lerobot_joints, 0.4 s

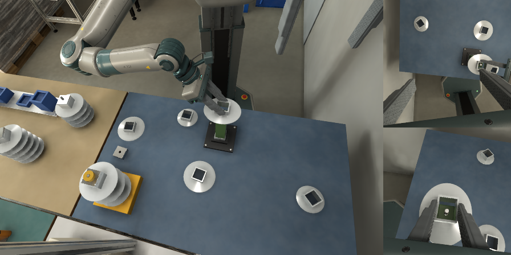R joints 58 43 -67 127 70 -68 2, 505 -52 254, 15 56 -82, 97 -26 0, 39. L joints 123 27 -98 92 -60 96 -115, 580 115 570, 0 0 -100, 0 -100 0, 128. Torso joints 849. Camera 909 -105 875, -47 -8 -88, 2 100 -10
{"right_j1.pos": 58.4, "right_j2.pos": 43.2, "right_j3.pos": -67.4, "right_j4.pos": 127.4, "right_j5.pos": 70.0, "right_j6.pos": -68.0, "right_j7.pos": 2.4, "right_grip.pos": 31, "left_j1.pos": 123.1, "left_j2.pos": 26.7, "left_j3.pos": -98.1, "left_j4.pos": 91.7, "left_j5.pos": -60.5, "left_j6.pos": 96.4, "left_j7.pos": -115.4, "left_grip.pos": 100, "t1.pos": 849.0}

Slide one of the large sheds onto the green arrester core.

{"right_j1.pos": 57.6, "right_j2.pos": 43.1, "right_j3.pos": -67.7, "right_j4.pos": 127.2, "right_j5.pos": 69.0, "right_j6.pos": -67.5, "right_j7.pos": 2.5, "right_grip.pos": 25, "left_j1.pos": 123.1, "left_j2.pos": 26.7, "left_j3.pos": -98.1, "left_j4.pos": 91.7, "left_j5.pos": -60.5, "left_j6.pos": 96.4, "left_j7.pos": -115.4, "left_grip.pos": 100, "t1.pos": 849.0}
